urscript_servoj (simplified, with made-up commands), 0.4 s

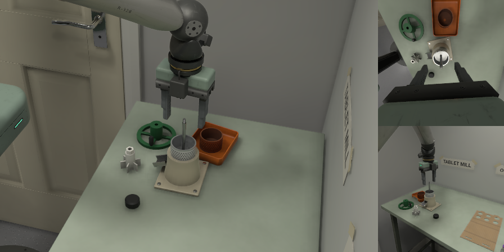R joints 27 38 51 94 -32 64 -50, 574 81 172, 0 0 -100, 99 -12 0, 68. Torso joints 537. Camera 770 -739 806, -17 77 -62, 97 25 4
servoj([0.4633, 0.6619, 0.8939, 1.6325, -0.5654, 1.1218, -0.8682])
rq_move(98)
set_torso([0.537])

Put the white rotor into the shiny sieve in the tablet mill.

servoj([0.5706, 0.5043, 0.9664, 1.7869, -0.4670, 1.0984, -0.8906])
